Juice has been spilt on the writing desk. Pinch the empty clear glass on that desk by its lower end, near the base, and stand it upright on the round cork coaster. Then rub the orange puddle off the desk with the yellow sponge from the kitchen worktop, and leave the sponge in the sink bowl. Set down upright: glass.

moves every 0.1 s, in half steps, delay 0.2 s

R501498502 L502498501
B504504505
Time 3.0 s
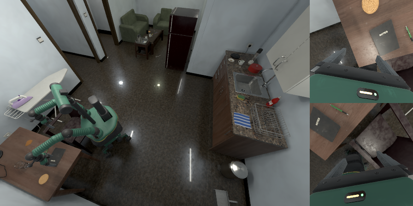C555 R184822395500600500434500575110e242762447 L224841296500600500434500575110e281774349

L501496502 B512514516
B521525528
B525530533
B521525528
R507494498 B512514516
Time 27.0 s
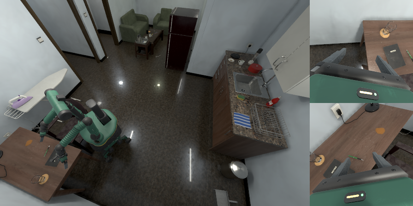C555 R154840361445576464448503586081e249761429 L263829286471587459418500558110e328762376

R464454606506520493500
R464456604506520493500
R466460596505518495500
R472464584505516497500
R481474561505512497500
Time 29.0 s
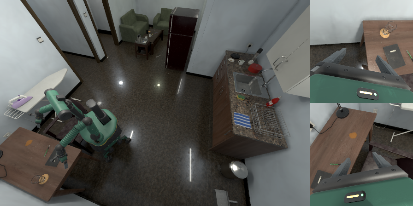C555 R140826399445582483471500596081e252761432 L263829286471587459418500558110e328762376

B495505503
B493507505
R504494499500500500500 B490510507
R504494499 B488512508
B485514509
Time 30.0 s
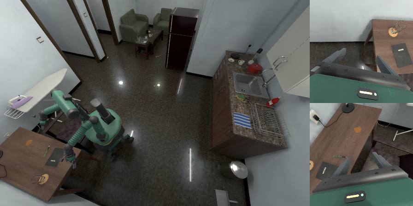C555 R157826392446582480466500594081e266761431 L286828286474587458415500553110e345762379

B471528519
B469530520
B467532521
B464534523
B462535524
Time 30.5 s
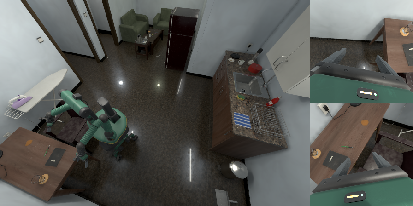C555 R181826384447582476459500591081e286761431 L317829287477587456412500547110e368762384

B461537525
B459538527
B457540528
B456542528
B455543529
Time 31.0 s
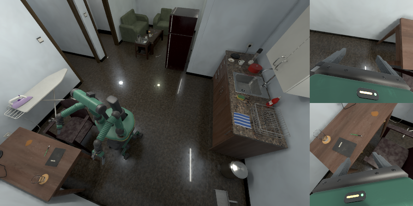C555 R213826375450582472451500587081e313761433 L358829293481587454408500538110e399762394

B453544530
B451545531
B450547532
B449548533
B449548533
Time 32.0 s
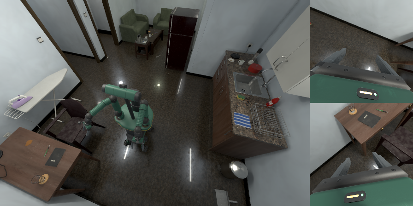C555 R299826369458582460431500572081e380761449 L459829324493587451401500514110e473762432

B445551535
B445551535
B445551535
B445551535
B446551535
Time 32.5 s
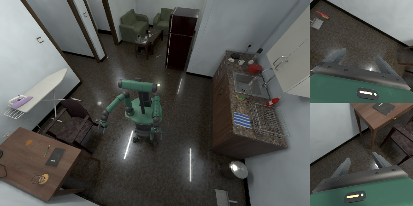C555 R345825375464582455422500562081e415761465 L511829352499587450400500501110e509762461

B446550535
B446550534
B447549534
L499496504 B448548533
B449548533
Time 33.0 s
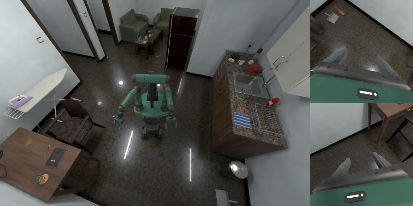C555 R390825387470582451414500551081e447761485 L557829386506587451401500487110e541762494

B450547532
B451546532
B452545531
B453544530
B455542529
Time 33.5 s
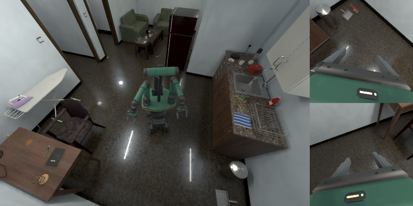C555 R431825403477582447408500540081e475761508 L596829424512587452403500475110e567762529

B457541528
B458540527
B460538526
B462536524
B463534523
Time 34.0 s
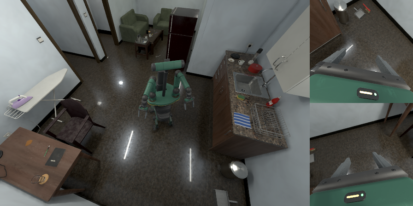C555 R464825422483582445405500530081e497761531 L626829460517587453406500465110e586762562

B465533522
B468531521
B470529520
B472527519
B474525517
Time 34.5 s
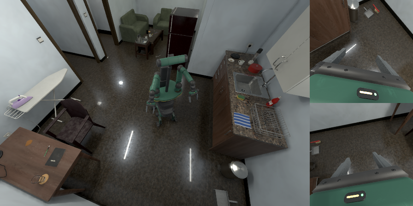C555 R489825439488582444402500521081e512761551 L647829491521587455410500457110e599762590

B477522515
B479520513
B481518512
B484516511
B486513509
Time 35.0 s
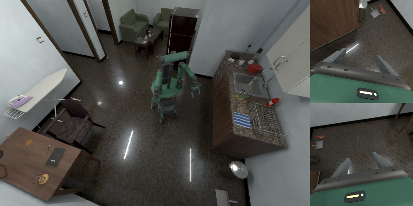C555 R505825452491582443401500516081e522761566 L660829514524587456413500451110e606762610

B489511507
B491509506
B494506504
B496503502
B499502502
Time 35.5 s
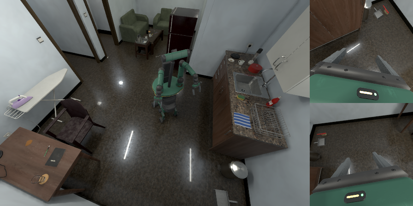C555 R513825459493582443401500512081e527761574 L666829525525587457414500449110e609762621

B502504505
B507508512
B511514521
B515521530
B519527538
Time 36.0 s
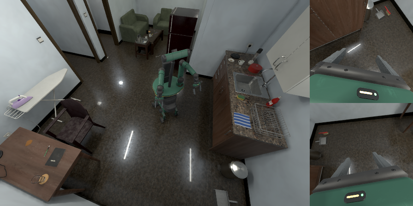C555 R518826457495582443400501510081e530761574 L670828528527587458416500446110e611762623

B523531546
B526536552
B528540558
B530544564
B533548570
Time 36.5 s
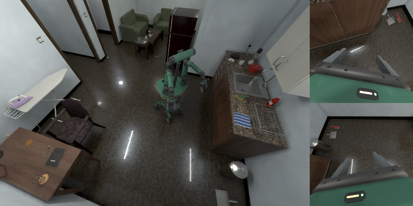C555 R565826448504582443400500493081e554761566 L702828543534587463426500433110e626762626

B535551574
B536554576
B537555579
B537556580
B538557581
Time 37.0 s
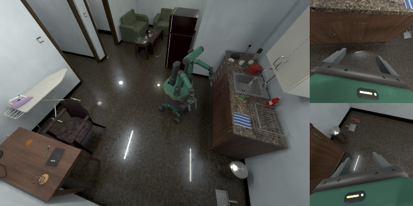C555 R641826450520582446406500466081e596761560 L747829579542587474447500415110e650762638

B538557580
B537555579
B535553577
B534551574
B533548569
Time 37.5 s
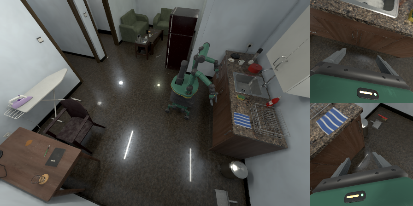C555 R722826477535582455421500439081e645761568 L783829632548587488476500403110e672762658

B531545564
B528541559
B525536553
B522531546
B519526539
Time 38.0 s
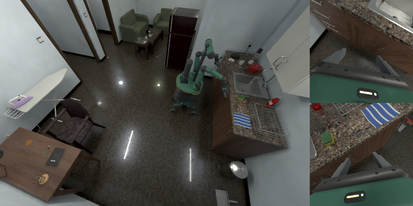C555 R778825516545582465439500421081e683761586 L799829682550587500501500400110e685762680

B515521531
B511515522
B507509513
hold
hold
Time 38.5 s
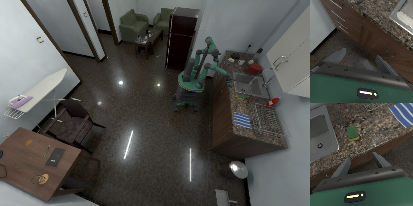C555 R801825541549582470449500414081e700761599 L801829708549587506513499401110e690762693

hold
hold
hold
hold
hold
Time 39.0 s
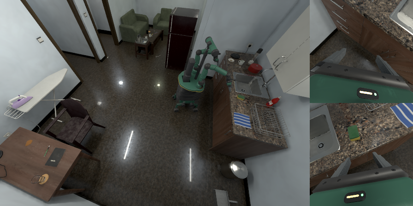C555 R802825540550582471449500414081e701761600 L801829707549587507513500401110e690762694

hold
hold
R507500496499500498519
R521502491
R540510484495500495500
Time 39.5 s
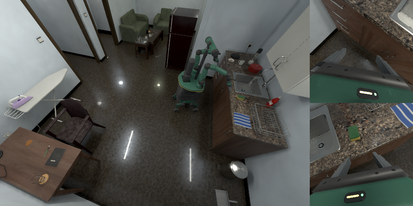C555 R802825540550582471449500414081e701761600 L801829708549587506513500401110e690762694

R559514475494500490500
R578520468492498485500
R589522463490498485500
R594522462490500483500
R592520462490500483500
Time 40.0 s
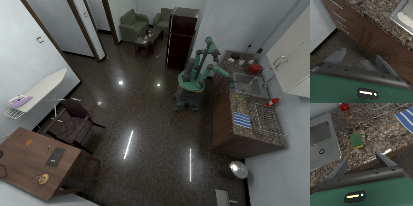C555 R817830534556576467450500413100e710761594 L801829708550587506513500401110e690762694

R583518465490500485500
R568514472491500487500
R549508483494498490500
R528504489496498493500
R512498495497500495500
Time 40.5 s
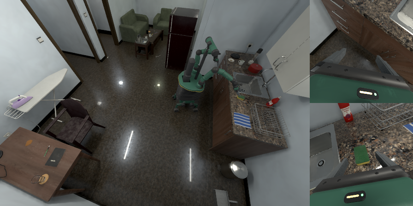C555 R839836526565566462450500413100e727765584 L801829707549587506513500401110e690762694

hold
hold
hold
hold
R498496499
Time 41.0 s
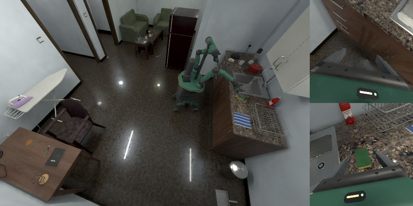C555 R842836525566564462450500413100e730766583 L801829707549587507513500401110e690762694

hold
hold
R498496501
hold
hold
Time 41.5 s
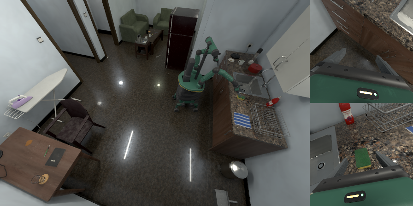C555 R842836525566564462450500413100e730766583 L801829707549587507513500401110e690762694

R505504497500500500488
R513516491500498500500
R526532482500496500500
R535542479501496498500
R530544482
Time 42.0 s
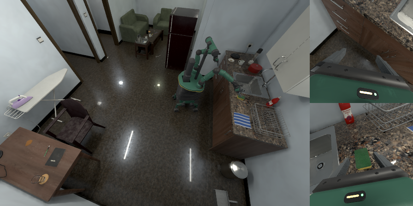C555 R844839523566564462451500413088e732767581 L801829708549587506513500401110e690762694

R520538489500498500500
R510528494
R503520497
R500512500
hold
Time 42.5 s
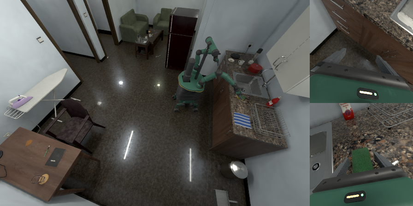C555 R850849519567565464453500412088e740772575 L801829707549587507513500401110e690762694

hold
R497494503498500499460
R498494501498500499460
R499496502500500500460
R498496499501500498470
